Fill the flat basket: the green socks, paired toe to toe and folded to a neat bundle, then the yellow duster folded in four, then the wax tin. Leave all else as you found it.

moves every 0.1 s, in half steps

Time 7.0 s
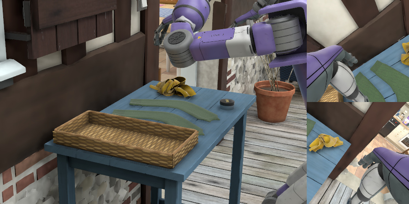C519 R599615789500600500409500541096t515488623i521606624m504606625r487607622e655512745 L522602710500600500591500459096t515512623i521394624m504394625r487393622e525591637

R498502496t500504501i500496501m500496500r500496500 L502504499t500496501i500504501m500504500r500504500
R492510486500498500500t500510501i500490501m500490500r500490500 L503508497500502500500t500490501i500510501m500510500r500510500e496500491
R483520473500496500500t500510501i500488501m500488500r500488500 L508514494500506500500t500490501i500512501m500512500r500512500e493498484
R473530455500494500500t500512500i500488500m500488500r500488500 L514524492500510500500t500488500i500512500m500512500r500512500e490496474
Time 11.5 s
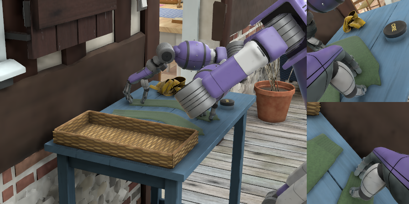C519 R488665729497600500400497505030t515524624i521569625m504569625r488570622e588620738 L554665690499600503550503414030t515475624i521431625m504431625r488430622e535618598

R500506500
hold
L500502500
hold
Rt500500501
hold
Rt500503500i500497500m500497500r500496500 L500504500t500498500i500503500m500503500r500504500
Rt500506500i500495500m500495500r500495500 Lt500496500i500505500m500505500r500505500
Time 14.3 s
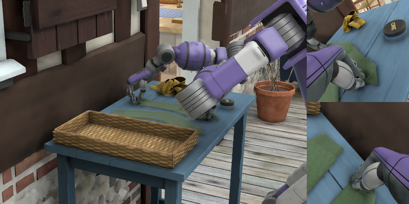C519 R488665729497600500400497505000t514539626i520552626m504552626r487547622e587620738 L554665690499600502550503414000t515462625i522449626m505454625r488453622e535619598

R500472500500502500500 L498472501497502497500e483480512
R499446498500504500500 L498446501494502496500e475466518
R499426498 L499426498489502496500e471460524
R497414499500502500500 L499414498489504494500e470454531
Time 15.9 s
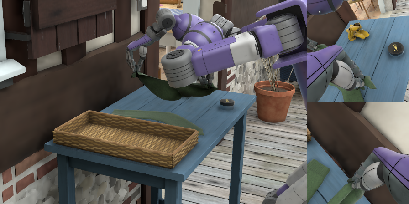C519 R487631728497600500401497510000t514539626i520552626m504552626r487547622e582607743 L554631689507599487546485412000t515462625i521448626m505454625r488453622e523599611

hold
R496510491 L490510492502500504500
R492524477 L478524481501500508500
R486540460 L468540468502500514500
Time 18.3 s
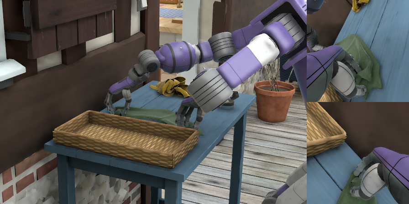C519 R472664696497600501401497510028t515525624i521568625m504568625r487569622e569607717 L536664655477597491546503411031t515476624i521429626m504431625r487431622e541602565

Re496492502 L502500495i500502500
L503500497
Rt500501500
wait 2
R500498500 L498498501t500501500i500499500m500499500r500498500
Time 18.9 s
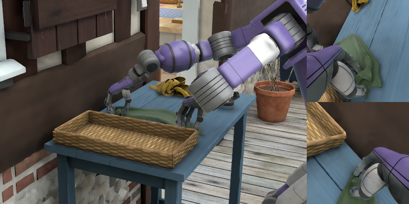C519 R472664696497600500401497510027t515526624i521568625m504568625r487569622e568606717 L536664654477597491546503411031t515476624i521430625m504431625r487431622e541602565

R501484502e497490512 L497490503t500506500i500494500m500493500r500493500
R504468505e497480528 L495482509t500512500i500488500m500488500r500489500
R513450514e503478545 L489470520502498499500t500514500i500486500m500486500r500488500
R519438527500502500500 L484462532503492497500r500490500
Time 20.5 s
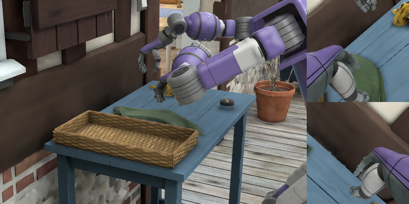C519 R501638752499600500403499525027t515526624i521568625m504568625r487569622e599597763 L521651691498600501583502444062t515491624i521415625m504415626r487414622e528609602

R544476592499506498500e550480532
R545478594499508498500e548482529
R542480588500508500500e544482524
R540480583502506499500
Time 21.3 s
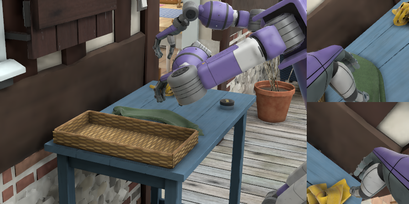C519 R516631782500600500405500532027t515526624i521568625m504568625r487569622e613591771 L521651691498600501583503444062t515491624i521415625m504415626r487414622e528609601

R500500500
hold
L498502501
L494512505
L487526510
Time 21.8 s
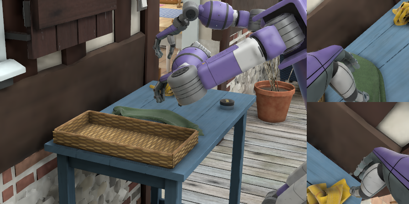C519 R516631782500600500405500532027t515526624i521568625m504568625r487569622e613591771 L521652691498600501583503444062t515491624i521415625m504415626r487414622e529610602

L479542516
L473552519
L479548516502498499500e506512513
L487538510
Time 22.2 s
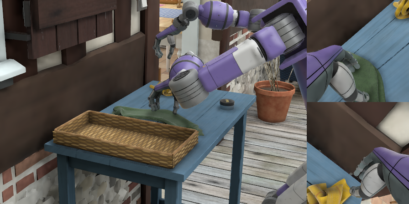C519 R516631782500600500405500532027t515526624i521568625m504568625r487569622e613591771 L516661694498600501583502444062t515491624i521415625m504415626r487414622e530613604

L494524505500500500500
L498514501
L500506500
hold
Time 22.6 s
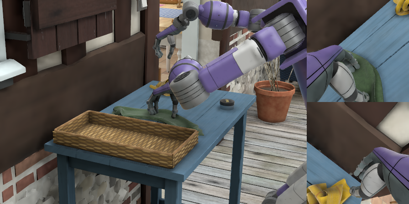C519 R516631782500600500405500532027t515526624i521568625m504568625r487569622e613591771 L515665695498600501583502444062t515492624i521415625m504415625r487414622e531614605

hold
Lt500493500i500505500m500505500r500505500
hold
Li500505500m500505500
Lt500495500i500505500m500505500r500505500
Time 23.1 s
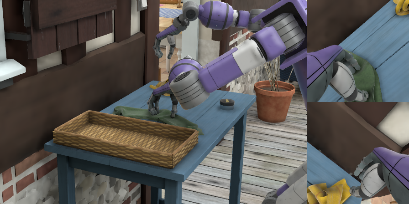C519 R516631782500600500405500532027t515526624i521568625m504568625r487569622e613591771 L515665695498600501583502444053t515488624i521420625m504420625r487419622e531614605

Lt500495500i500505500m500505500r500505500
Li500505500m500505500r500505499
Lt501495500i500505500m500505500r500506499
Li500505500m500505500r500505500
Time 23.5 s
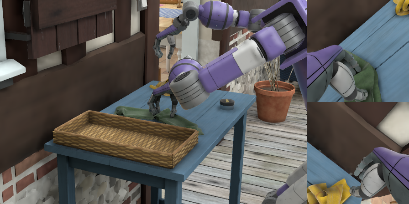C519 R516631782500600500405500532027t515526624i521568625m504568625r487569622e613591771 L515665695498600501583502444044t515485624i521426625m504426625r487426621e531614605

Lt501495500i500505500m500505500r500505500
Li500505500m500505500r500505500
Lt500495500i500505500m500505500r500505500
Lt500495500i500505500m500505500r500505500
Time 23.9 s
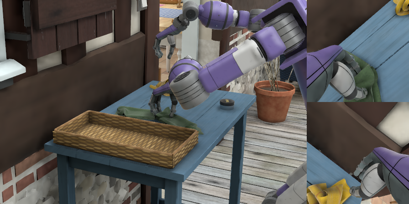C519 R516631782500600500405500532027t515526624i521568625m504568625r487569622e613591771 L515665695498600501583502444036t515482624i521431625m504431625r487432621e531614605

Lt500495500i500505500m500505500r500505500
Lt500495500i500505500m500505500r500505500
Lt500495500i500505500m500506500r500505500
Lt500494500i500505500m500506500r500505500
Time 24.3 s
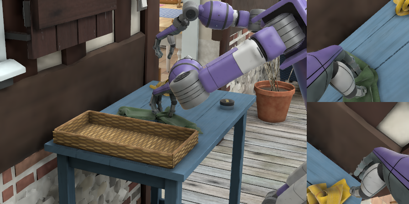C519 R516631782500600500405500532027t515526624i521568625m504568625r487569622e613591771 L515665695498600501583502444025t515478625i521437626m504438626r487439622e531614605

Lt500494500i500505500m500506500r500505500
Lt500493500i500506500m500506500r500505500
Lt500493500i500506500m500506500r500505500
Lt500493500i500506500m500506500r500505500
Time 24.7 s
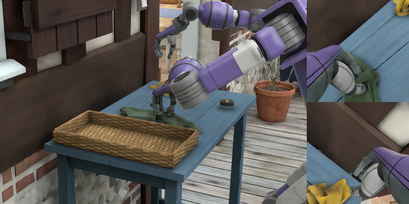C519 R516631782500600500405500532027t515526624i521568625m504568625r487569622e613591771 L515665695498600501583502444015t515473625i521443626m504443626r487444622e531614605

Lt500492499i500506499m500507499r500505500
Lt500491499i500507499m500507499r500505500
Lt500496499i500506499m501507499r500506500
Li500506499
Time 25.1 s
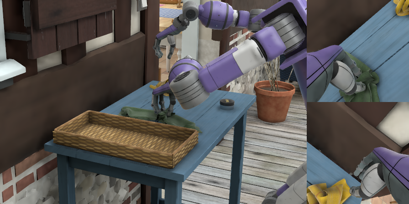C519 R516631782500600500405500532027t515526624i521568625m504568625r487569622e613591771 L515665695498600501583502444007t515470625i521448626m503448627r487450622e530614605

Lt500491498i500503499m501504498
Lt501484496i499506497m500505497
Lt501477493i499509496m500506496
Lt502476492i499509496m501507496
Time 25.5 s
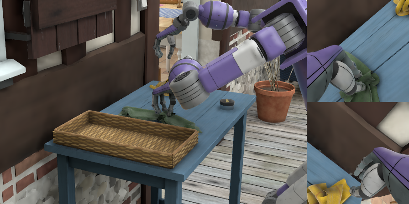C519 R516631782500600500405500532027t515526624i521568625m504568625r487569622e613591771 L515665695498600501583502444004t515470625i521452625m503450626r487452622e530614605

hold
Lt502476493i499509496m501507497
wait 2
Lt502475492i499510496m500508496
hold
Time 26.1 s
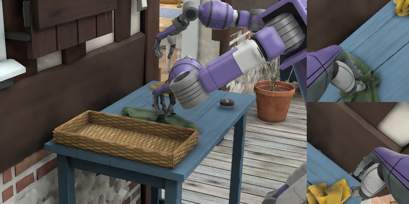C519 R516631782500600500405500532027t515526624i521568625m504568625r487569622e613591771 L515665695498600501583502444004t515469625i521451625m503450626r487452622e530614605

L501500497
L500486496504498498500
L497464493506496495500
L495440489507496492500m502508496
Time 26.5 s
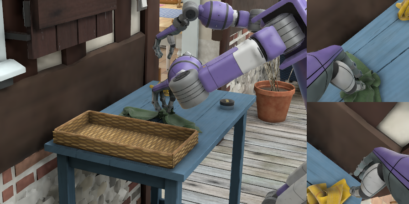C519 R516631782500600500405500532027t515526624i521568625m504568625r487569622e613591771 L515661694500600504584502446004t515469625i522451625m503450626r487452622e530613603

L493422485509496491500e485466476
L493414485511494491500e484462474
L491412480511494491500e487464471
L490412474512494492500e490464463
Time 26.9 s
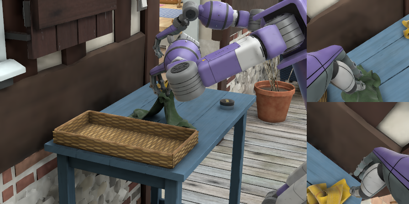C519 R516631782500600500405500532027t515526624i521568625m504568625r487569622e613591771 L513641691507599513586501450004t515469625i522451625m504450626r487452622e527605597

L489412466514494492500e494462457
L487410457514492492500e498460448
L485412452514492492500e502460446
L485416452514492492500e507462447
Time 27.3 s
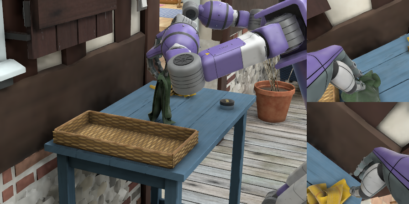C519 R516631782500600500405500532027t515526624i521568625m504568625r487569622e613591771 L511621681512596524589500455004t515469625i522451625m504450626r487452622e526597587

L482426447512492492500e511466442
L478438437511494495500e520466434
L477464425507496497500
L472484414
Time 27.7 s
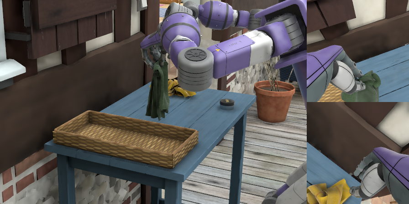C519 R516631782500600500405500532027t515526624i521568625m504568625r487569622e613591771 L506610667514594532591501459004t515469625i522451625m504450626r487452622e531589572

L469498408
L467502403
L469504402
L469502402
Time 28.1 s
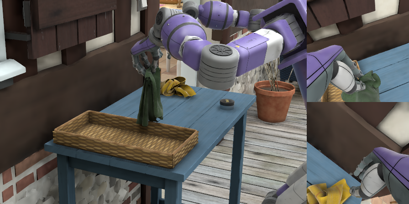C519 R516631782500600500405500532027t515526624i521568625m504568625r487569622e613591771 L499610646514594532591501459004t515469625i522451625m504450626r487452622e544583554

L469502408
L469504408
L477502425
L482500445
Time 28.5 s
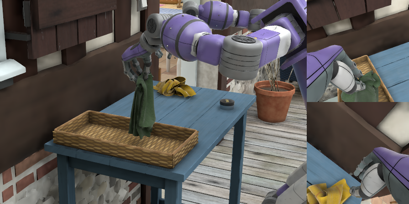C519 R516631782500600500405500532027t515526624i521568625m504568625r487569622e613591771 L494610629514594532591501459004t515469625i522451625m504450626r487452622e556574545

L489500470
L495502489
hold
hold
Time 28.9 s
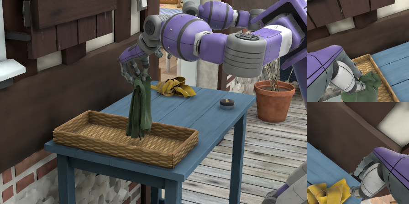C519 R516631782500600500405500532027t515526624i521568625m504568625r487569622e613591771 L492610625514594531591500459004t515469625i522451625m504450626r487452622e558573544

hold
hold
hold
hold
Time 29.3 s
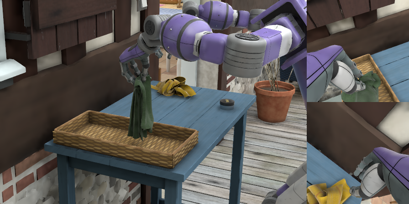C519 R516631782500600500405500532027t515526624i521568625m504568625r487569622e613591771 L492610625514594531591500459004t515469625i522451625m504450626r487452622e557573544

L503512501
L503528501
L494546507500496500500
L483558512500492500500
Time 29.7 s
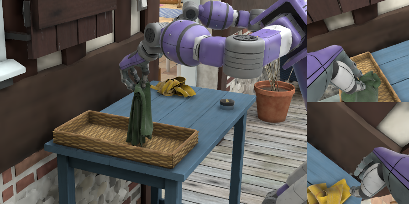C519 R516631782500600500405500532027t515526624i521568625m504568625r487569622e613591771 L492618626513594532592500460004t515469625i522451625m504450626r487452622e557574544

L463562521498488501500
L446558527496484502500
L437554531496480500500e451550542
L433552532495478502500
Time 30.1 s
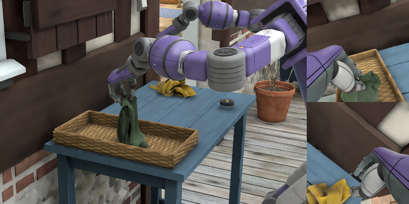C519 R516631782500600500405500532027t515526624i521568625m504568625r487569622e613591771 L480630632509595531596499472004t515469625i522451625m504450627r487452622e548583551

L430544534495482504500
L428538535497484503500
L423530537499488507500
L422522536500492509500
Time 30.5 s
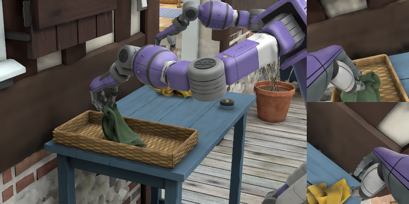C519 R516631782500600500405500532027t515526624i521568625m504568625r487569622e613591771 L463638640503595530598502482004t514469625i522451625m504450627r487452622e538594564

L418516537501494508500
L419514539501496508500
L417516540500496509500e462512576
L420514536500498511500
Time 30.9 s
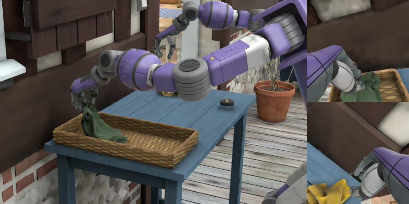C519 R516631782500600500405500532027t515526624i521568625m504568625r487569622e613591771 L446642648498595530599507485004t514469625i522451625m504450627r487452622e530599580

L433510531502500510500
L449508523502506510500
L478504510505514511500
L507502497507522510500
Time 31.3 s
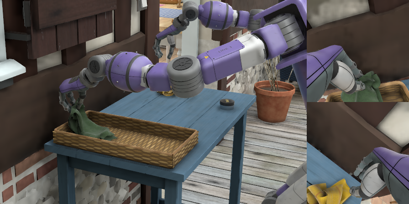C519 R516631782500600500405500532027t515526624i521568625m504568625r487569622e613591771 L438644652494594533596514477004t515469625i522451625m504450627r487452622e526600590

L525500487505528511500
L535500486505532511500
L543506483506532513500
L546514479504530514500
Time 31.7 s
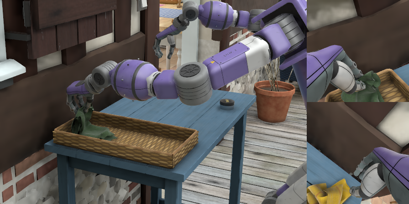C519 R516631782500600500405500532027t515526624i521568625m504568625r487569622e613591771 L446645649493592538587524456004t515469625i522451625m504450627r487452622e531602581

L549520478500530515500
L550526480498528516500
L548532480496526515500
L543536483493522514500
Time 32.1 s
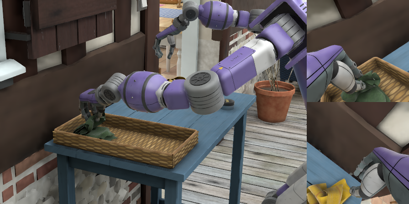C519 R516631782500600500405500532027t515526624i521568625m504568625r487569622e613591771 L456651644490592537573532439003t516469625i522451625m504450627r487452622e538605571

L535538486491518515500
L528534489491514513500e515504484
L521528493493510510500e510500489
L513518494494506507500
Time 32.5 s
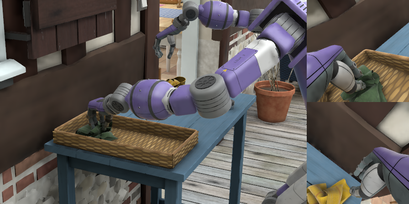C519 R516631782500600500405500532027t515526624i521568625m504568625r487569622e613591771 L461658642485593533564535431003t516469625i522451625m504450627r487453622e542606567

L509510496t500482494i499504498m500503497r500496500
L508504494t499493497i499493500m500493499r500490500
L507502492t499501499i499486501m500490498r500487500
L508500490t499504499i499487499m501488499r501491500
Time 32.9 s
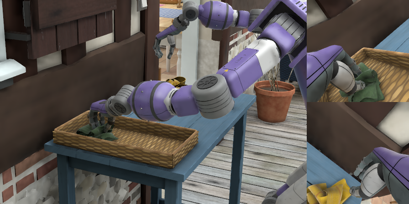C519 R516631782500600500405500532027t515526624i521568625m504568625r487569622e613591771 L463659640484593532563535430011t515468624i521441626m504442625r487442622e543606565

L507500492t499505500i500489498m501490499r501491500
L506500495i500495499m500494500
Lt500501500i500499500m500499500r500496500
L501500497t500498500i500498501m500499501r500501500
Lt501492499i500501500m500501500
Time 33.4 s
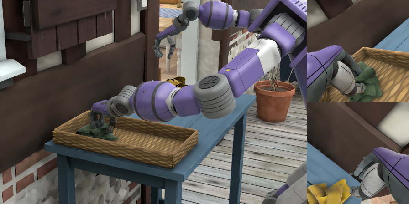C519 R516631782500600500405500532027t515526624i521568625m504568625r487569622e613591771 L464658639484593532563535430022t515471624i521434625m504434625r488436622e544605564

Lt501487497i500504499m500503499
Lt501486496i500507498r500502500
Lt501491497i500505499m500503499
L502498499t500497499i500502499
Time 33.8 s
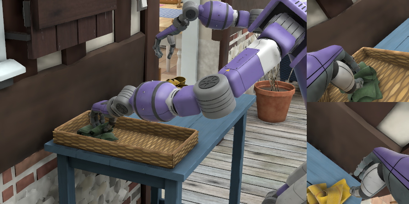C519 R516631782500600500405500532027t515526624i521568625m504568625r487569622e613591771 L464658639484593532563535430007t516459621i521438624m504436624r488438622e544605564

Ri500499500r500499500 L506492495496500502500t500504501i500499500m500499500r500497500
L516482491494498501500t499513503i500494501m500495501r500493500
L526468488490496502500t499517503i500492502m500493501r500491500
L535458491486498504500t500514502i500494501
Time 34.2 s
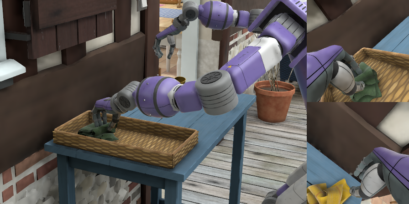C519 R516631782500600500405500532027t515526624i521567625m504568625r487568622e613591771 L467655637483595527564532430023t515470624i521432625m504432625r488432622e545600560

R501500502 L546452505487506501500m500497500
L555452524488512499500t500503500
L560450541489518496500
L564452554491522495500
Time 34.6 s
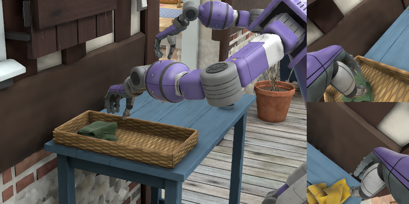C519 R516631782500600500405500532027t515526624i521567625m504568625r487568622e613591771 L479644641484597520558525422033t515477625i521430625m504430625r488429622e546594555

R498500501 L563462566492524497500
L559474572492526501500
L553490579494528507500
R501500502 L552500586494530511500
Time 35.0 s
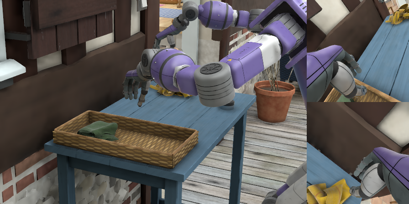C519 R516631782500600500405500532027t515526624i521567625m504568625r487568622e613591771 L492638656486598517541521411033t515477625i521430625m504429625r488429622e542597561

L549506590495532513500
L549506590495530513500e469528558
L549506588495530513500
R498500501 L549506588497530512500
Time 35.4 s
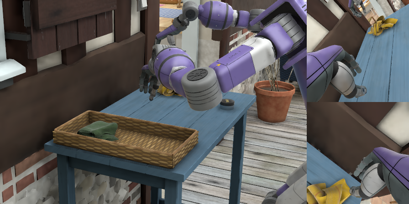C519 R516631783500600500405500532027t515526624i521567625m504568625r487568622e613591771 L502639674481597516520520404033t515477625i521430625m504429625r488429622e535604574

L549506588497530512500
L550506587495530513500
R501500502 L552506591496530515500
L549506590496530515500
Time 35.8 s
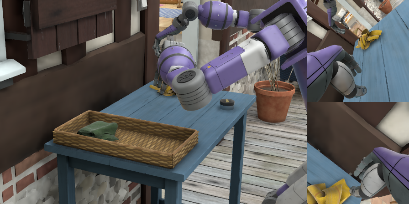C519 R515631783500600500405500532027t515526624i521567625m504568625r487568622e613591771 L514641696474595519492517402033t515477625i521430625m504429625r488429622e531609591

L549506588495530513500
L549506588495530513500e486500585
L548506586497530512500e490496586
L550506587497530512500e498496587
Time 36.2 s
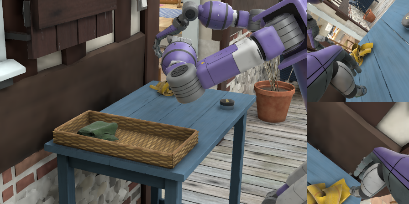C519 R516631783500600500405500532027t515526624i521567625m504568625r487568622e613591771 L523642713469593521471512405033t515477625i521430625m504429625r488429622e528610610

L551506589496530515500
L549506588496530515500
L547508584497528512500
L544510583496524511500
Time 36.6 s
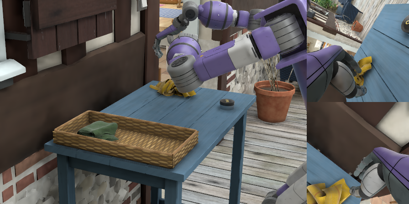C519 R516631783500600500405500532027t515526624i521567625m504568625r487568622e613591771 L535644735465590526448504415033t515477625i521430625m504429625r488429622e530608630

L539514581498520510500
L532520576501512506500
L524526564501506502500
L518526553500502500500e523488551
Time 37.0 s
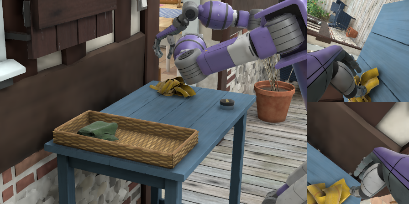C519 R516631783500600500405500532027t515526624i521567625m504568625r487568622e613591771 L542648752463589528439500421033t515477625i521430625m504429625r488429622e536607647

L513520538e513482538
L506510524e508488523
R500500500 L502504510e504494509
hold
